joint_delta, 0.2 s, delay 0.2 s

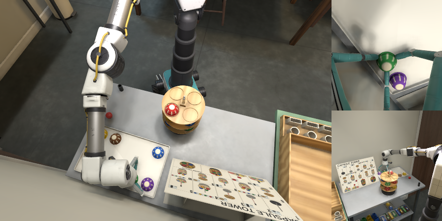R joints 66 37 -78 23 -95 71 78, 658 -465 -14, 0 0 -100, 5 100 0, 50, tips 0 -32 170, 28 16 170, -27 16 170. Torso joints 420. Base. Camera 764 -328 879, -40 10 -91, 27 96 -1

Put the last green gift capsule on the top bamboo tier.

R498494501489501497493484t500505498i494497498m505497498 B500500500
